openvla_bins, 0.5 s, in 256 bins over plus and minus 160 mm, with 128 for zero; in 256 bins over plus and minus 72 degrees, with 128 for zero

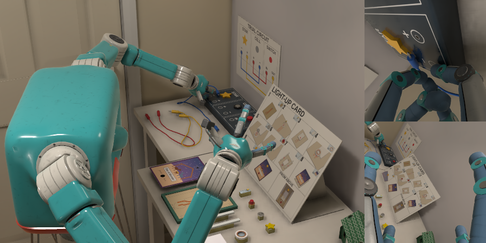R 136 36 1400, 30 -38 88, 94 24 -22, 126, tips 0 -73 123, 72 0 123, 0 72 123, -72 0 123. L 105 -123 2439, 51 22 83, -35 94 -3, 0, tips 0 18 123, 6 0 121, 0 17 79, -4 0 121. Base. Camera 1159, -2 -87 -50

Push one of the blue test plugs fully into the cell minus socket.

128 128 128 128 128 128 255 128 128 128 128 128 128 128 128 128 128 128 128 127 140 135 128 128 128 0 128 131 129 128 128 128 128 128 128 128 128 128 128 128 128
